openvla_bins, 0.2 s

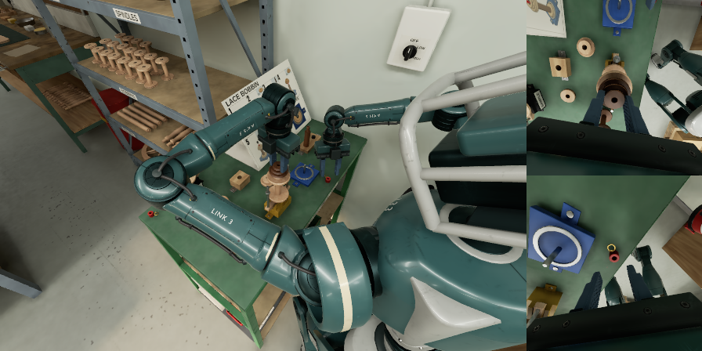R 242 -12 875, 7 83 55, 99 -10 3, 42. L 44 -32 696, 4 66 75, 70 52 -50, 32. Base. Camera 711, -4 -67 -74

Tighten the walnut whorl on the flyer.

128 128 128 128 128 128 98 127 128 128 131 186 195 51 128 128 128
